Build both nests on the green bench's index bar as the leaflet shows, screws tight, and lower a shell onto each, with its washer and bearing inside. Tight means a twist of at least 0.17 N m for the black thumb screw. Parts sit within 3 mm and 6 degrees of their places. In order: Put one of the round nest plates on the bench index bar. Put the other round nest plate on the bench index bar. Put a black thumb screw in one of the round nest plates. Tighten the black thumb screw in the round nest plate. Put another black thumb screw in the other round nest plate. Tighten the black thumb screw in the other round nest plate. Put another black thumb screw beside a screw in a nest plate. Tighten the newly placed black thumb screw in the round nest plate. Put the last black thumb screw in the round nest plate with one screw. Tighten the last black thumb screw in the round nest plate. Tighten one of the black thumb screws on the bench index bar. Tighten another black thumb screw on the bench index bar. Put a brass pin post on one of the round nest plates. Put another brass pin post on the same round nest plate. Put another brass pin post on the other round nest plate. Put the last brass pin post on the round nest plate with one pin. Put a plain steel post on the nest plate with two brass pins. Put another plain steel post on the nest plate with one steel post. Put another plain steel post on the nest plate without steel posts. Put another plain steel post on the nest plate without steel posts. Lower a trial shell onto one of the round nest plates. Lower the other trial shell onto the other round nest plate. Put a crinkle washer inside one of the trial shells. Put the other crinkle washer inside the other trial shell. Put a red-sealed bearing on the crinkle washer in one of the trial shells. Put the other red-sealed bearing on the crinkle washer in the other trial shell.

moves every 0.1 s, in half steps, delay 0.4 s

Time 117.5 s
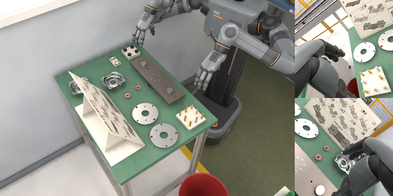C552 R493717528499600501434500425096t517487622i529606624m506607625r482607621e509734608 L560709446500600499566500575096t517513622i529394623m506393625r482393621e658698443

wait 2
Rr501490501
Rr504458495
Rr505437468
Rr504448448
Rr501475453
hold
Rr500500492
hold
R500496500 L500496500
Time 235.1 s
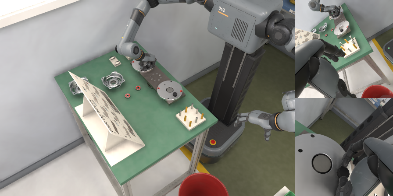C552 R495764520500600500593500538009t516527608i525562610m506545563r486542557e502686580 L600718382500600499566499425096t517513622i529394623m506393625r482393621e683684413

R494500499500610500500
R496500501500606502500
R496500501500594502500
R496500501500578502500
R496500501500546502500t505514494
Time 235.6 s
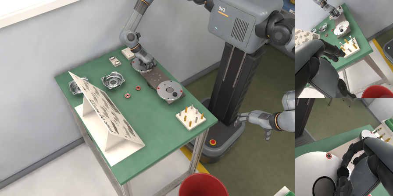C552 R494764519500600500579500438009t516528608i525562610m506545563r486542556e511679598 L600718382500600499566499425096t517513622i529394623m506393625r482393621e683684413

R496500499t505512495i499485491
R496500499500502500500t505510496i499486492
Rt505512495i499485491
Rt505513494i499484490
Rt504511496i499487492
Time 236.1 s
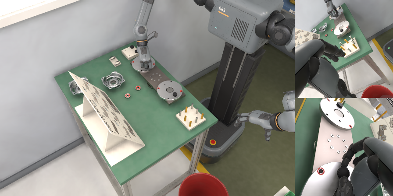C552 R493764520499600500513500401009t515528608i525562610m506545563r486542556e518665607 L600718381500600499566500425096t517513622i529394623m506393625r482393621e683684413

Rt501504499i499495498
Rt500499500i500501500
Rt500498500
Rt500498500i500502500
Rt500497500i500502500
Rt500494501i501507499m500500502r500499502
Rt501495500i501508499m500499506r500499505
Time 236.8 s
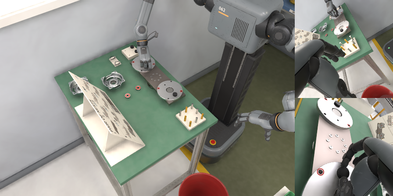C552 R493764520499600500512500401011t515527608i525563610m506545563r486542556e518665607 L600718382500600499566499425096t517513622i529394623m506393625r482393621e683684413

Rt502498499i501505499m500498507r500499505
Rt501501499m500499507r500499506
Ri500499500m500500506r500499505
Rt501501500m500501504r500499504
Rr500500503
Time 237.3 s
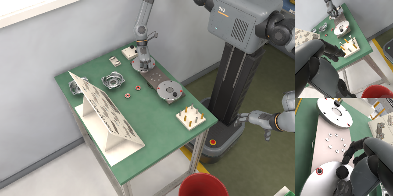C552 R493764519499600500512500401020t516520608i526571609m506544567r487541560e518665607 L600718381500600499566499425096t517513622i529394623m506393625r482393621e683684413

hold
R500498500
R500488500
R499478504500494500500
R490470529500466500500
R482468554500436500500
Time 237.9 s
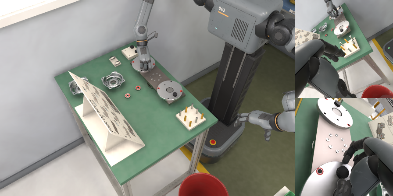C552 R493764520499600500513500401019t518522608i526570609m506544574r487540566e518665607 L600718381500600499566499425096t517513622i529394623m506393625r482393621e683684413

R477480567500418500500
R476498569500410500500
R477508565500408500500
R477512562502406498500
R480512558504408501500
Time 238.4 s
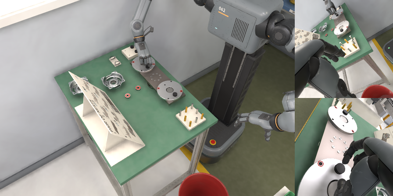C552 R491758525498600500536500407019t518522608i526570609m506544574r487541567e518661607 L600718381500600499566499425096t517513622i529394623m506393625r482393621e683684413

R480510558504406501500
R482510558502406500500
R480512560502408500500
R479516564504408501500
R479522564502408500500
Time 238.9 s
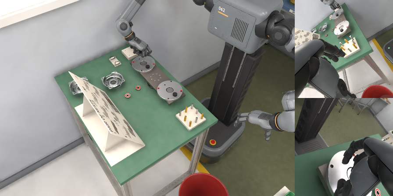C552 R485760542499600498594501466019t518522608i526570609m506544574r487541567e514673603 L600718381500600499566499425096t517513622i529394623m506393625r482393621e683684413

R480538558502414500500
R483552550502426502500
R490548531502456500500
R496534512502482500500
R500516502
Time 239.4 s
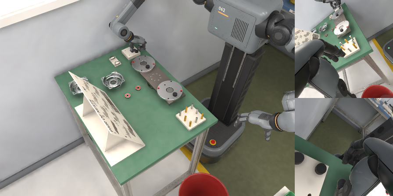C552 R480764559500600498587501549019t518522608i526570609m506544574r487541567e511675599 L600718381500600499566499425096t517513622i529394623m506393625r482393621e683684413

hold
hold
R500500500
Rt500502500i500497500
R500504500t500505500i500495500
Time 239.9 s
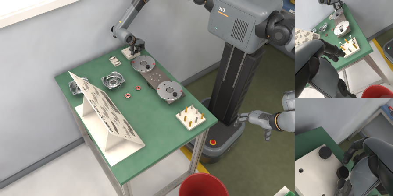C552 R477773566500600499564500576019t518522608i526570609m506544574r487541567e510678598 L600718381500600499566499425096t517513622i529394623m506393625r482393621e683684413

R500504498i500495500
Ri500495500
R500500500i500495500
Rt500499500i500499500
Rt500500499i500498499r500500499
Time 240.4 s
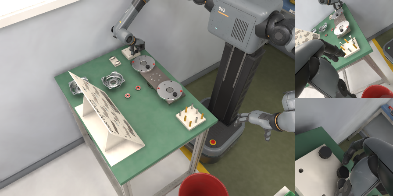C552 R477774566500600499565501576016t518524608i526568609m506544574r487541567e510678598 L600718381500600499566499425096t517513622i529394623m506393625r482393621e683684413

Rt501504498i500496497m500500497r500500497
Rt501507498i500494497
Rm500500497r500500497
Rt500507498i499493498m500500497r500500497
R500492500m500500497r500500497
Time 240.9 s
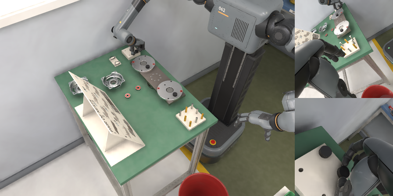C552 R477774566500600499565500576012t517525608i525564609m506544574r487541567e510678597 L600718381500600499566499425096t517513622i529394623m506393625r482393621e683684413

R500484500t501507498i499492497m500500497r500500497
R500470500m500500497r500500497
R503456496500496500500
R511438479500472500500m500500497r500501497
R522428457500446500500
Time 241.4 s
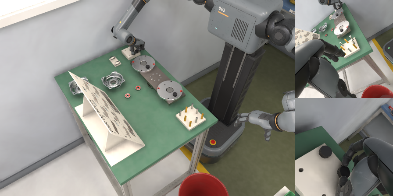C552 R477773566500600499565500576009t517528607i525563609m506544570r487541562e510678598 L600718381500600499566499425096t517513622i529394623m506393625r482393621e683684413

R531444434502428500500
R537466418502418500500m500501498r500501499
R540484417500412500500
R537492422500412500500
R536494428500412500500
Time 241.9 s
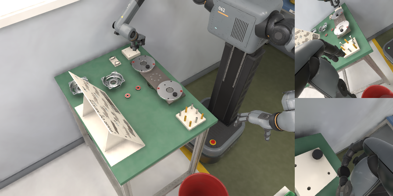C552 R479760561500600499547501588009t516528607i525563609m506544565r487541557e511669599 L600718382500600499566499425096t517513622i529394623m506393625r482393621e683684413

R534494430500412500500
R534494432500412500500
R534494432500412500500
R531494434500414500500
R531494434500414500500
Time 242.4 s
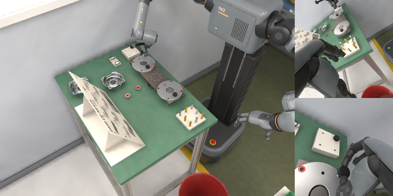C552 R489755540500600500469500595009t516528607i525563609m506545563r486542557e507672594 L600718381500600499566499425096t517513622i529394623m506393625r482393621e683684413

R533494434498412500500
R533492434498412500500
R534492432500412500500
R534494428500412500500
R535494424498412498500
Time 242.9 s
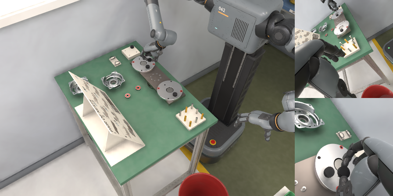C552 R498753521500600501409499541009t516528607i525563609m506545563r486542557e505672591 L600718381500600499566499425096t517513622i529394623m506393625r482393621e683684413

R537496420498412498500
R540506415498416498500
R540518415498422498500e481520461
R527532439498444498500e484522468
R513538467498466498500t503507497
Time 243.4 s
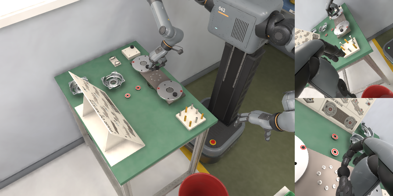C552 R508751502499600501408499460009t516528607i525563609m506545563r486542557e505670591 L600718381500600499566499425096t517513622i529394623m506393625r482393621e683684413

R506528489498484498500
hold
hold
hold
R498506500
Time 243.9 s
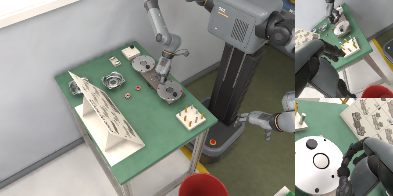C552 R516757484498600501448500415009t517528607i525563609m506545563r486542557e501675583 L600719381500600499566499425096t517513622i529394623m506393625r482393621e683684413

R498512500
R500514500
R500512500
R502508500
R500504500
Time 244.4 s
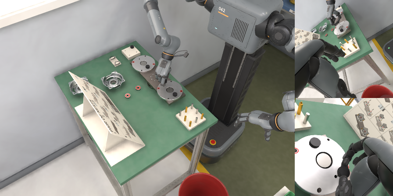C552 R516759484499600500449500414009t517528607i525563609m506545563r486542557e502676583 L600718381500600499566499425096t517513622i529394623m506393625r482393621e683684413

hold
hold
R500506500
R500512500
R500514500
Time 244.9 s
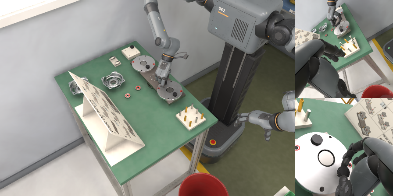C552 R516761484499600500449500414009t517528607i525563609m506545563r486542557e502678583 L600718381500600499566499425096t517513622i529394623m506393625r482393621e683684413

R500512500
R500508500
Rt502507498
hold
hold
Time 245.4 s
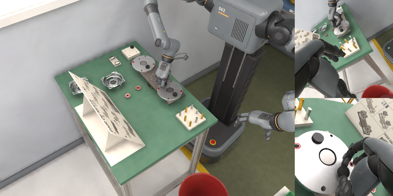C552 R516763484499600500449500414009t517528607i525563609m506545563r486542557e502679582 L600718381500600499566499425096t517513622i529394623m506393625r482393621e683684413

R500504500500532500500
R500502502500566500500
R500502502500592500500
R502504500500606500500
R502504500502612500500e504580412
R504504501502612498500e496544395
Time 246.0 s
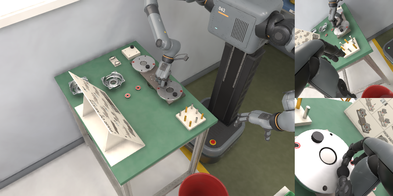C552 R516764484499600500442499419010t517528607i525562609m506545563r486542557e502681582 L600718382500600499566499425096t517513622i529394623m506393625r482393621e683684413

R504504499502614500500e492514384
R502504498502614500500e495498390
R502502498502614500500e499488405
R502502498502612500500e500482423
R503502496502612498500e502484444
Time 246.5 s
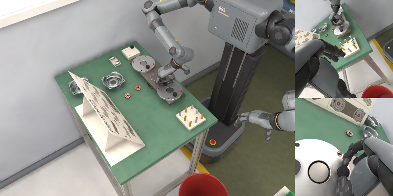C552 R517764485501600499400501500010t517528608i525562609m506545563r486542557e502698563 L600718382500600499566499425096t517513622i529394623m506393625r482393621e683684413

R501502496502614498500e501482460
R501502496500612498500e495472475
R501502496500614498500e489462488
R499502496500614498500e488464502
R497500495500612498500
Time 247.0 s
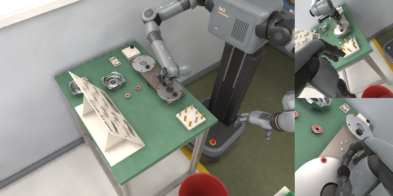C552 R518764485500600499451501587009t517528607i525562609m506545563r486542557e501695541 L600718381500600499566499425096t517513622i529394623m506393625r482393621e683684413

R497500495500612498500e493508550
R497502495500614498500
R497502495500614500500e501522581
R494502497498612500500
R494502497498612498500
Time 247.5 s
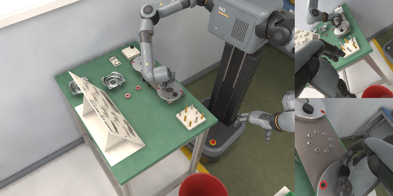C552 R519764484500600499550501586009t517528607i525562609m506545563r486542557e499689540 L600718381500600499566499425096t517513622i529394623m506393625r482393621e683684413

R494502499498614498500
R494502499498614500500
R494502501498610500500
R496502501498600498500
R496500501498580498500
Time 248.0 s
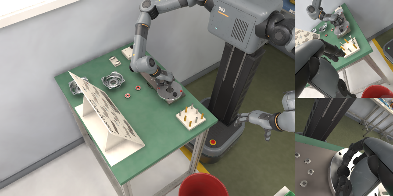C552 R518765483499600499600501500009t517528607i525562609m506545563r486542557e499692561 L600718381500600499566499425096t517513622i529394623m506393625r482393621e683684413

R498500500498548498500
hold
hold
hold
Rt502505498i500494497
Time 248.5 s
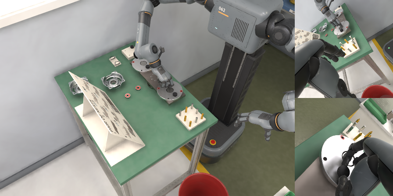C552 R517764483498600500559501419009t517528607i525562609m506545563r486542557e503686582 L600718382500600499566500425096t517513622i529394623m506393625r482393621e683684413

Rt501502499i500498499
Rt500499500i500501500
R500498500500496500500t500498500i500501500
R500496498500468500500t500497501i500502500
R502496498500436502500t500497501i500502500
R504498499500412502500t500495500i501506500m500500502r500499502
R504498499502396500500m500499505r500499505
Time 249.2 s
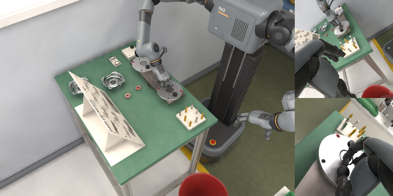C552 R517764483499600499553500415010t517528607i525563609m506545563r486542557e503686583 L600718382500600499566499425096t517513622i529394623m506393625r482393621e683684413

R504498499502390500500t500498500m500498507r500499505
R504500501502386500500m500499508r500499506
R504500503502386500500t500501500m500500506r500499505
R504498503502388502500r500499504
R504500503502388502500m500500502
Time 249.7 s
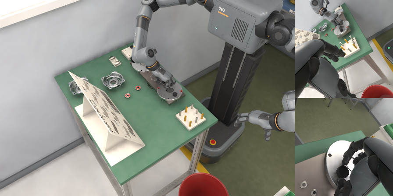C552 R517764483499600498592501462019t517522608i526569609m506545565r487541559e501691571 L600718382500600499566499425096t517513622i529394623m506393625r482393621e683684413

R501500504502388502500m500500501r500500501
R501500504502388502500r500500501
R501500504502388502500e500458441
R499500504500388502500e497442451
R497498504500388502500
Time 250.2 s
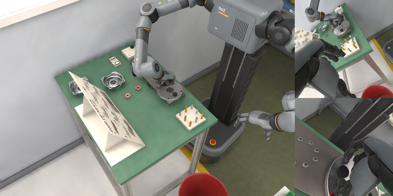C552 R518764483500600498579501562019t517522608i526571609m506544574r487540566e499691547 L600718381500600499566499425096t517513622i529394623m506393625r482393621e683684413

R497500506502388502500
R497500506500390502500
R495500503500390502500
R496498501500390502500
R498498500500390500500
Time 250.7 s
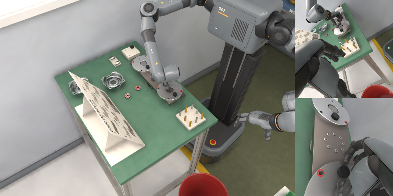C552 R518764484501600498486502599018t517522608i526571609m506544575r487540567e499681533 L600718381500600499566499425096t517513622i529394623m506393625r482393621e683684413

R498498500500390500500
R496500499500390500500
R496500499500388500500
R498500500500390500500
R498500498498392500500
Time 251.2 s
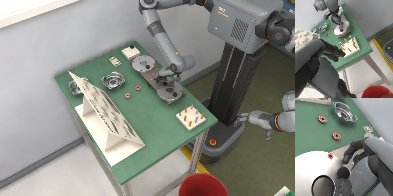C552 R518764484501600499407501537018t517522608i526571609m506544575r487540567e497669535 L600718381500600499566499425096t517513622i529394623m506393625r482393621e683684413

R498498498498404500500
R498498498498422500500
R498500500500456500500
R498500500500486500500
hold
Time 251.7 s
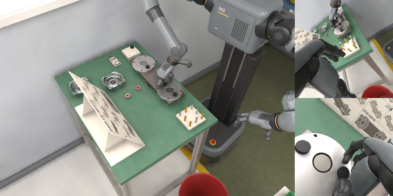C552 R517764484500600500421500438018t517522608i526571609m506544575r487540567e496655550 L600718381500600499566499425096t517513622i529394623m506393625r482393621e683684413

hold
R498504500t500503500i500497500
R498506500t500505500i499495500
Ri499495500
Rt500501500i499495500
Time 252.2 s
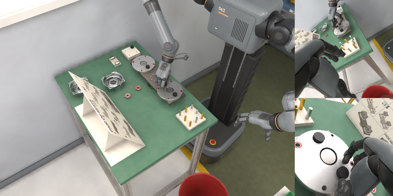C552 R517763484499600500450500413018t517522608i526571609m506544575r487540567e497650556 L600718381500600499566499425096t517513622i529394623m506393625r482393621e683684413

Rt500497500i499495500
R500500500500504500500i499495500
R500500500500532500500i499494500
R500500502500564500500t500501499i500499499
R501502504500590500500t501504499i500497498m500500499r500500499e493546447
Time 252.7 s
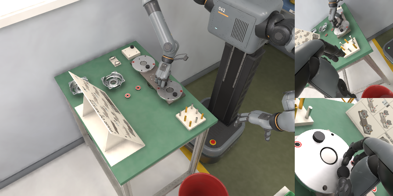C552 R517764484500600500449500414012t517526608i526565609m506544575r487540567e497650556 L600718381500600499566499425096t517513622i529394623m506393625r482393621e683684413

R503502505500606500500t501507498i500495496m500500497r500500497
R504500503500610500500t501508498i500493496
R504500503500610500500t501506498m500500497r500500497
R504500501500612500500t501507498i499491496m500500497r500500497
R504500501502612500500i499492497m500500497r500500497
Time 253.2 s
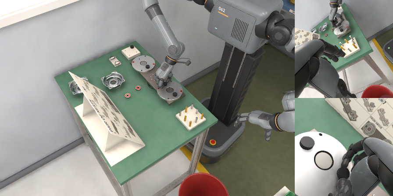C552 R517764484500600500418500442012t517524607i525561609m506544574r487540567e496657550 L600718381500600499566499425096t517513622i529394623m506393625r482393621e683684413

R504500501502612500500m500500497r500500497
R504500501500612498500e511542475
R504500499500612498500i499491496m500500497r500501497e509522479
R503500496500612500500
R503500496500610500500
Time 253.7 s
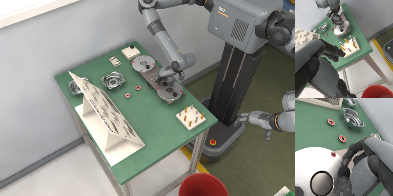C552 R518764485500600499409501542009t516527608i525561609m506544569r487540562e497673536 L600718381500600499566499425096t517513622i529394623m506393625r482393621e683684413

R503500496500610500500m500501498r500501498
R503500496500610500500
R501500494498610500500
R501500494498612500500
R499500494500612500500
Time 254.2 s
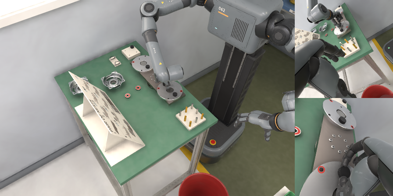C552 R518764484500600499491501600009t516528608i525562610m506544566r487541558e499682533 L600718381500600499566499425096t517513622i529394623m506393625r482393621e683684413

R499500496500610500500
R497500495498610500500
R497500495498610500500
R497500495500610500500
R494500497500612500500
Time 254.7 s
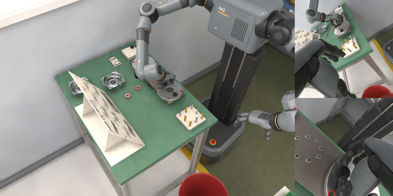C552 R518765484500600499582501557009t517528608i525562610m506545564r487542556e498689547 L600718382500600499566499425096t517513622i529394623m506393625r482393621e682684413

R494500497498608500500
R494500499498598500500
R496500499498578500500
R496500497498546500500
hold
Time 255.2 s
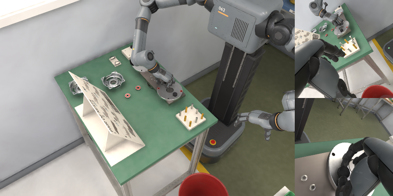C552 R518764483499600500591501458009t517527608i525562610m506545564r487542556e500689571 L600718382500600499566499425096t517513622i529394623m506393625r482393621e683684413

hold
hold
Rt501503499i500495498
R498498498t499500500i500499500
Rt500499500i500501500
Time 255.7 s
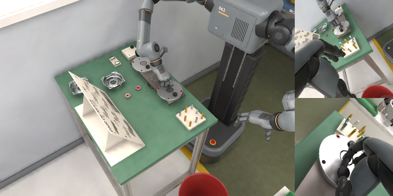C552 R517764483499600499552499415010t517527608i525562610m506545564r487542556e502683583 L600718382500600499566499425096t517513622i529394623m506393625r482393621e683684413

R498500498502494500500t500498500i500502500
R500498498502466500500t500498499i500502499
R502498498500434502500t500497499i500502499
R502498498500408502500t500494500i501507499m500499504r500499504
R504500501502394500500t500497500m500500506r500498506
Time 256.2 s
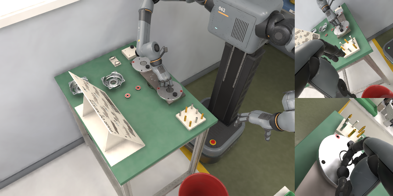C552 R517764483499600499552499415012t517526609i525563611m506545564r487542556e502683583 L600718382500600499566499425096t517513622i529394623m506393625r482393621e683684413

R506500501502388500500t500499500i500504500m500500506r500499508
R506500501502386500500i500501500m500500506
R504500503502386502500m500499505r500500504
R503500505502388502500t500501500
R503500505502386502500
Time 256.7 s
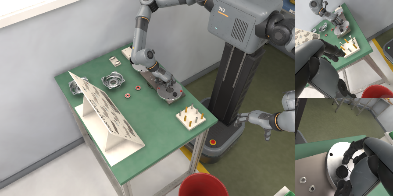C552 R517764483499600498596500471020t517521608i526571609m506544569r487540561e500689571 L600718381500600499566499425096t517513622i529394623m506393625r482393621e683684413

R501500504502388502500r500500501
R499500504502386502500
R499500506502388502500
R499500506502386502500e501452448
R497500506501388504500
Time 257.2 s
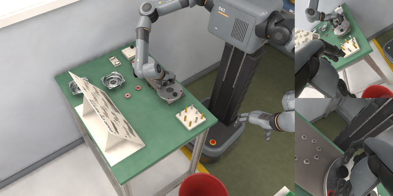C552 R519764483501600497572501569019t517522608i526571609m506543574r487540566e498690547 L600718381500600499566499425096t517513622i529394623m506393625r482393621e683684413

R497500506501386504500
R497500504502388502500e498454484
R495500503500388500500
R495500503500390500500
R496500501500390502500
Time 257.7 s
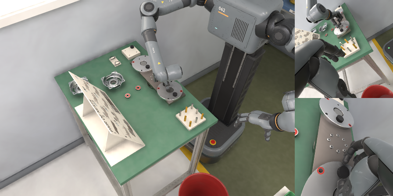C552 R518764484501600498476502597019t517522608i526571609m506543575r487540567e499680533 L600718381500600499566499425096t517513622i529394623m506393625r482393621e683684413

R496498499500390502500
R496498499500390500500
R496498499500390500500
R498500500500390500500
R498500498500392500500
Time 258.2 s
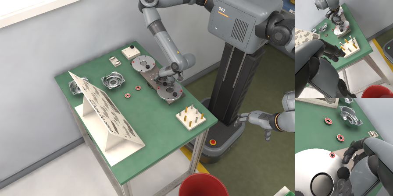C552 R517764484501600499404501527019t517522608i526571609m506543575r487540567e497668534 L600718381500600499566499425096t517513622i529394623m506393625r482393621e683684413

R498498498498404500500
R498498498498422500500e507474553
R498500500498454500500
hold
R498500500500500498500
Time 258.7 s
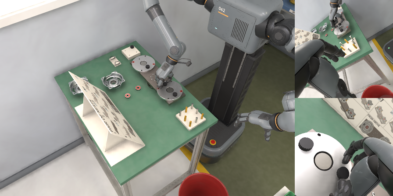C552 R517764484500600501427500431019t517522608i526571609m506543575r487540567e496653549 L600718381500600499566499425096t517513622i529394623m506393625r482393621e683684413

hold
hold
R500504500t500503500i499497500
R500506500t500505500i499494500
hold
